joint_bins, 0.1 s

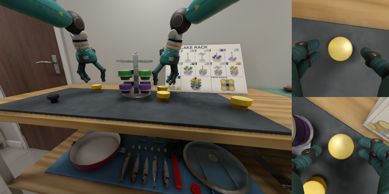R joints 126 55 -109 82 -77 52 -60, 657 -144 70, 34 12 -93, 35 -94 0, 62, tips 0 -41 146, 12 38 147, -12 39 146. L joints 115 48 -91 54 -82 64 -69, 737 201 78, 36 -6 -93, -18 -98 -1, 69, tips 0 44 146, 12 -42 147, -12 -43 147. Torso joints 416. Camera 193 -10 141, 95 -10 -30, -11 -99 0

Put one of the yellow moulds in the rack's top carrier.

126 127 127 128 127 125 129 108 128 129 128 128 127 128 128 127 128 128 128 128 128 128 128 128 140 128 128 128 128 128 128 128 128 128 128
